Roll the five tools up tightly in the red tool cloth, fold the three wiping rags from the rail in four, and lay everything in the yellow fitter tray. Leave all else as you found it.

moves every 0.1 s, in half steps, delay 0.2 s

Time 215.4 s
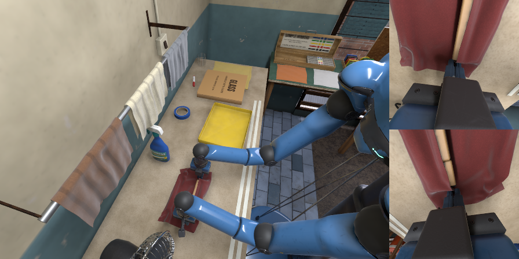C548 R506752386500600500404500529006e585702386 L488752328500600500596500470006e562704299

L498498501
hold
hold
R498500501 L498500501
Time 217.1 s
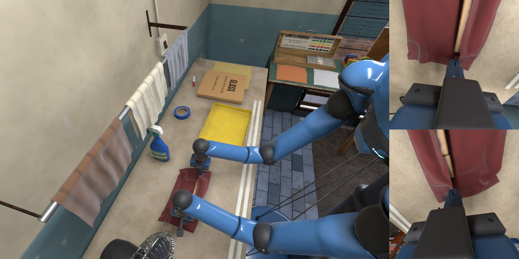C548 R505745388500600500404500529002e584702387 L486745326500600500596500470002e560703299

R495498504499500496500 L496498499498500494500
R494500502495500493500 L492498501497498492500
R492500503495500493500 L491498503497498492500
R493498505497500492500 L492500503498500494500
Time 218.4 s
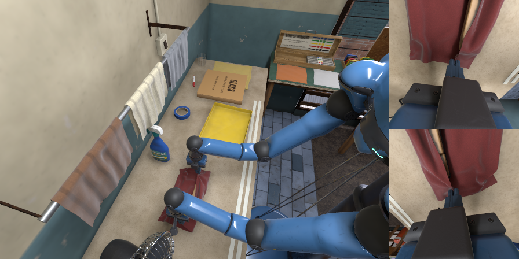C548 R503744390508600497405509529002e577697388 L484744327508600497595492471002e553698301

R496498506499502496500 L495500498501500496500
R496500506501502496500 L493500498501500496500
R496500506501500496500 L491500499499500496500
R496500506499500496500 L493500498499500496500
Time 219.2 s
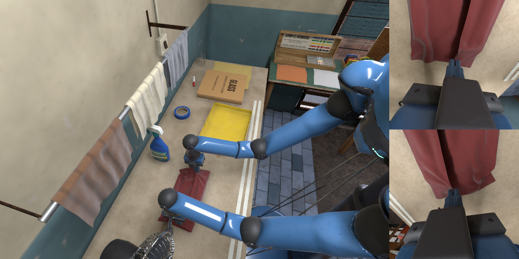C548 R501745392513599496405513530002e573694389 L481745326513599496595486471002e548694302

hold
hold
R500498500499500498500 L498498501
R498498501 L498498501499500498500
R496498501 L496498501
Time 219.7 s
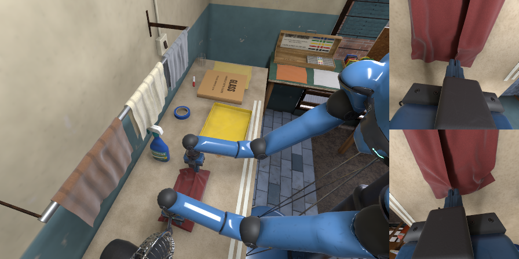C548 R501745392513599496405514530002e573694389 L481745326513599496595486471002e548694302

R494498502 L494498500
R494496502499500498500 L494496500499500498500
R495496504 L494496500
R493496505499500498500 L492496501
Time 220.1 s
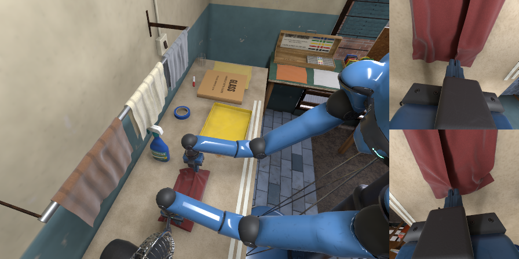C548 R500744392514599496406514529002e571692390 L480744326514599496595485471002e546692302

R492496503499500498500 L492496501499500498500
R492496503499500498500 L492496503
R493498505499500498500 L492496503499502498500
R495498504 L494498500
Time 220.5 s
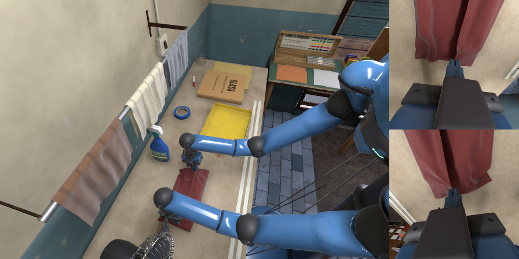C548 R499743393515599495406516529002e569690390 L478744326516599495594484471002e544690303

R494496502499498498500 L494498500499500498500
L496498501
R498498501 L498498501
hold
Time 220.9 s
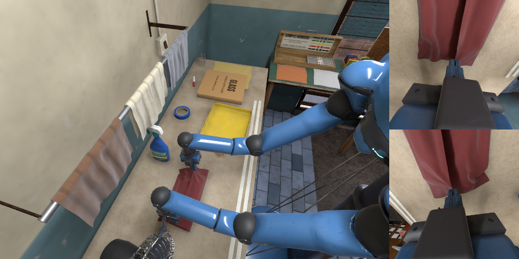C548 R497743394517598495406518528002e567688391 L476743326517598495594482471002e542688303

L500498500
hold
hold
R500502500 L502502499
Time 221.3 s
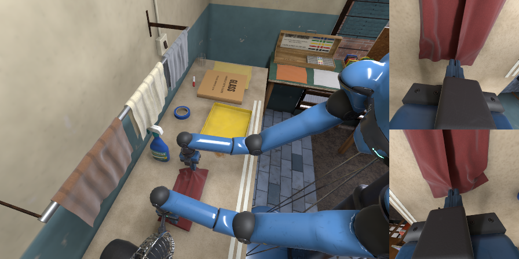C548 R497743394517598495406518528002e567688391 L476743326517598495594482471002e542688303

R500506500499502498500 L502506499499500498500
R502510499499502496500 L502510499
R502512499 L502512499499500498500
R502514499499500498500 L504514501499500496500
R504514499499500496500 L503512501499498496500
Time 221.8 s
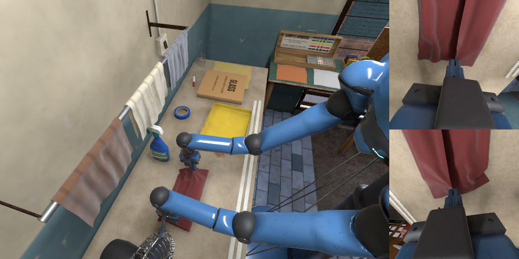C548 R497745394518598494406519529002e566687391 L477745326518598494594481471002e542688303

R506512498499500496500 L504512499
R506510498 L506512498499500498500
R508512497499500498500 L508512499499500496500
R509512497499500496500 L508510499
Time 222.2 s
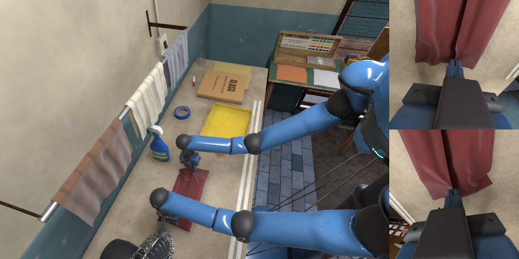C548 R498748393521598493407522529002e566687391 L477748326520598494594479472002e541687304

R509510497 L509510497499500498500
R509508497499500498500 L509510497
R507506495499500498500 L506506498499500498500
R505504496499500498500 L504504501
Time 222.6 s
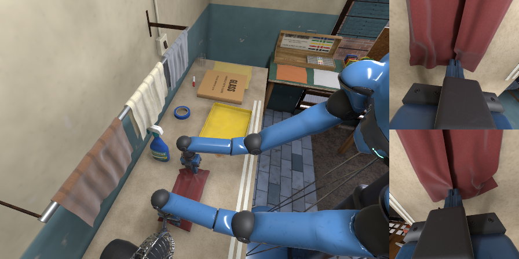C548 R500751393522597493407523529002e566688391 L479751326522597493593477472002e542688303

hold
L502500499
hold
hold
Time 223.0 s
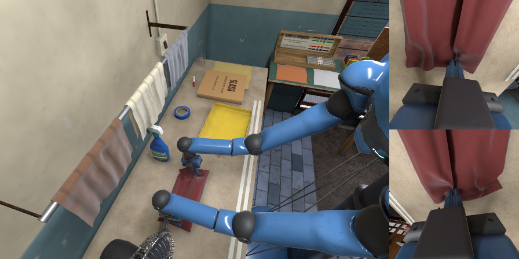C548 R501751392523597493407524529002e566688391 L480751326523597493593476472002e542688304

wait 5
L500500500
L500500500499500498500
hold
R503502501 L502500499
R504502501499500498500 L503500497
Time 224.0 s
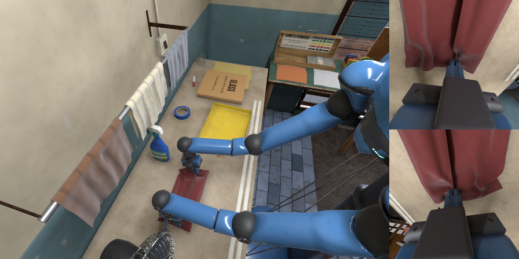C548 R501751392523597493407524529002e566688391 L480751326523597493593475472002e541687304

R506502500 L503500497499502498500
R506502500499500498500 L505500496
R506502500 L505500496499500496500
R508502499499500498500 L505500496
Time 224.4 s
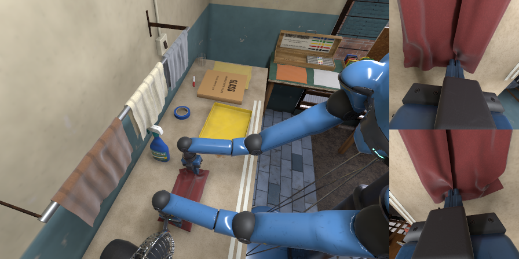C548 R501751392524597492408525529002e567688391 L481751325524597492592475471002e542688303

R508502499499500496500 L505500496499500498500
R507502502 L505500496499500498500
R506502500
L504502499499500498500
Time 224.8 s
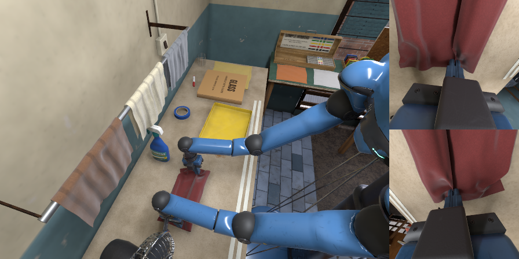C548 R503751392526596491408527528002e567688391 L482751325526596492592473472002e542688303

R504502501501498497500
hold
R502502499500500500500
hold
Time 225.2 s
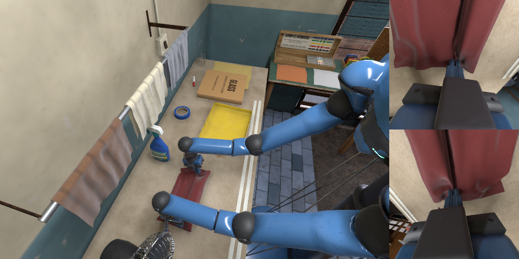C548 R503751392526596492408528528002e567688391 L482752324527596492592472472002e542688303

hold
R502502499500500500510 L500500500500500500510
R500504500500500500506 L500500500500500500506
R500504500500500500509 L500498500500502500509
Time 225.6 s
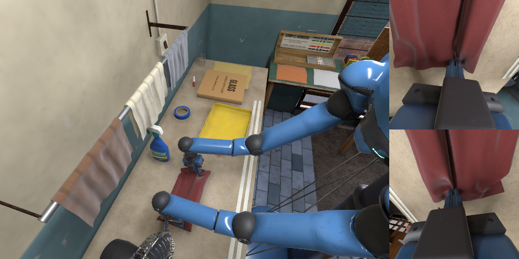C548 R503751392526596492408527528002e568689391 L482752324527596492592472472002e542688303

hold
R500502500
hold
hold
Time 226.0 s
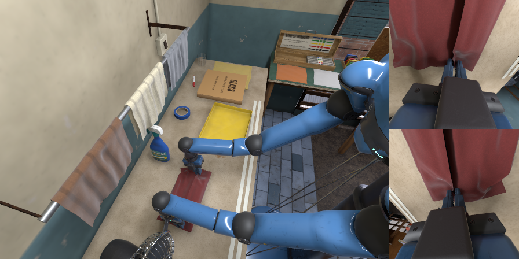C548 R503752392526596492408527528010e568689391 L482752324527596492592472471011e542688303

hold
R500496500 L498496501
R500492500 L498492501501498502500
R498486501501500502500 L498488501
R498482501501500504500 L498484501501500504500
R496480499501500504500 L496480501502500506500
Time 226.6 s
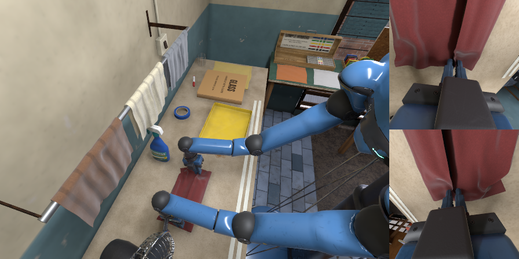C548 R503751392526596492408527528011e568689391 L482750324526596492592473472011e542688303

R496480499504500505500 L497480503502500506500
R494480502502500506500 L495482504502498506500
R492486503502500506503 L493486505502498506500
R485490501503500508500 L487490505503500508500
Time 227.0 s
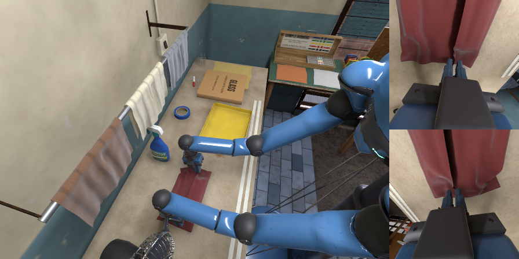C548 R502746392522597494407523529011e569690390 L481746325522597493593477472011e544690303

R478494499503500508500 L482494508503500509503
R470494500503500509500 L476494510503500509500
R466496499504500511500 L470494512501500510505
R464496500504500511500 L469496513502500512500
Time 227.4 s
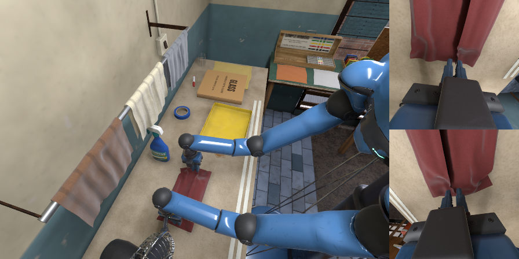C548 R498744393517598495406517529014e568689390 L478744327516599496594483472011e543689303

R464498500503500509504 L470498512504500511503
R466500499501500510500 L474500511503500509500
R470504500501500510500 L474502509503500508500
R472506499503500508500 L474506509503500508500
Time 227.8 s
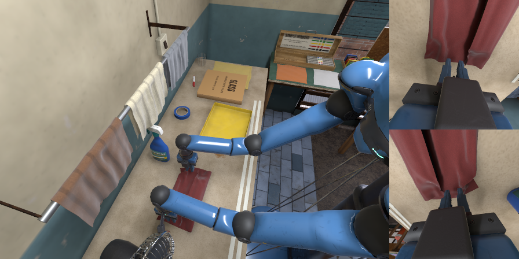C548 R490744392509600498405509529018e564686389 L471744329508600498595491471018e541687304

R470508500503500508503 L474508509503500508503
R472510499502500506500 L476510510502500506500
R477510500502500506500 L478510510502500506500
R483508500 L483508506
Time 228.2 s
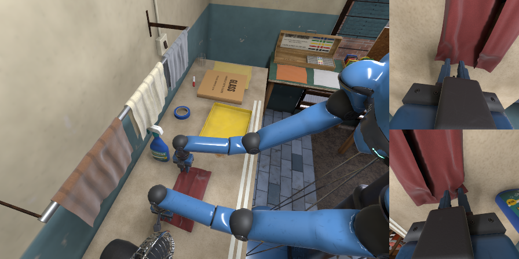C548 R484746392503600499405503529021e561681389 L465745331503600499596497471021e538683305

R489504500501500504500 L491504503501500504500
hold
hold
hold
